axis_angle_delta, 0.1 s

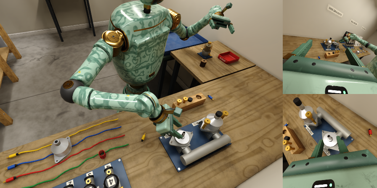R 558 -287 144, 55 44 -71, 62 -78 0, 43. L 379 326 333, 63 -78 -7, -76 -63 16, 110. Base. Camera 656 -627 701, -47 49 -74, 70 71 3

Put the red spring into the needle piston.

right position: -3.6 -3.8 0.1; rotation: -0.06 0.18 -0.98 6.1; gripper: 5.2
left position: 0.0 0.0 0.0
base: 0.0 0.0 0.0
